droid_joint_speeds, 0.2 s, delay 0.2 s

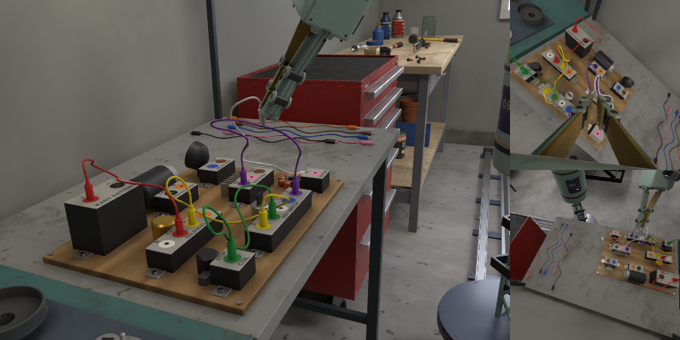R joints -26 41 111 -68 28 90, 820 217 213, 42 -28 -86, -10 -96 26, 11. Torso joints 260. Base. Camera 1008 1030 397, -17 -92 -34, -98 20 -5

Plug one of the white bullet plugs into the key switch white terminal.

[-0.14, 0.24, 0.04, -0.85, -0.03, 1.56, 1.00, 0.000, 0.000, 0.000, 0.00]
